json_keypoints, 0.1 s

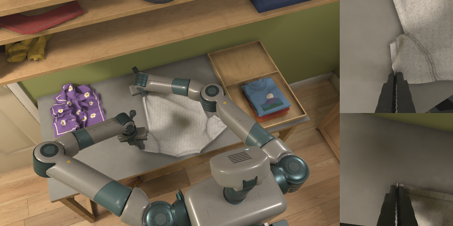R 792 127 817, 36 -4 -93, 2 -100 4, 4. L 486 221 824, -7 -19 -98, -31 -93 20, 4. Base. Camera -108 260 2191, 47 -15 -87, -31 -95 -1
{"right": {"points": [748.8, 131.5, 929.2, 791.9, 139.4, 816.8, 792.3, 114.9, 817.9]}, "left": {"points": [494.4, 244.7, 941.7, 482.6, 210.3, 826.7, 490.2, 232.7, 821.7]}, "base": [0.0, 0.0, 0.000]}

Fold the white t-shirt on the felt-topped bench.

{"right": {"points": [749.4, 129.8, 926.9, 792.2, 138.0, 814.3, 792.5, 111.8, 815.6]}, "left": {"points": [494.8, 244.5, 941.5, 482.7, 209.5, 826.7, 490.8, 233.2, 821.4]}, "base": [0.2, 0.0, 0.000]}
